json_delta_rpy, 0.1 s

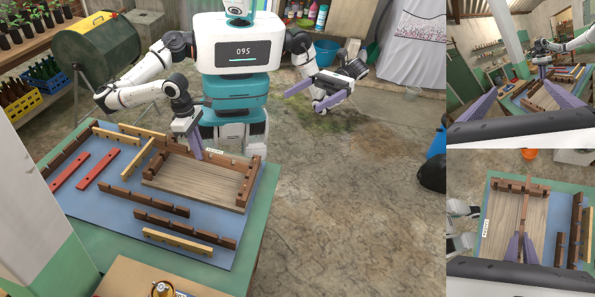R 410 -188 997, 13 23 -96, 88 -47 1, 11. L 389 148 1172, 42 -90 -14, -90 -39 -19, 128. Base. Camera 1139 -240 1701, -72 13 -68, 16 99 2

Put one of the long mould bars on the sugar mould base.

{"right": {"position": {"x": -1.0, "y": 0.5, "z": -7.1}, "grip": 0.00}}
